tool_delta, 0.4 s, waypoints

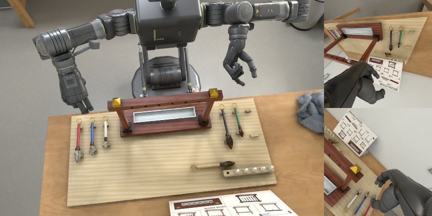R -269 766 371, 0 100 1, 28 1 -96, 40, tips 15 19 124, 24 75 125, 6 74 125, -10 40 66, -21 39 59. L 287 757 449, 48 14 -87, 61 -76 21, 20, tips 15 -23 124, 15 -71 125, 7 -44 74, -10 -40 66, -21 -39 59. Base. Camera 1090, -1 91 41, 100 2 0

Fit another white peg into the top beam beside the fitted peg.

R499500500500501500500t500500500i500499500r500500500l499501500 L489501570495536444499t500500500i500500500m500500500r500500500l500500499 B500500500
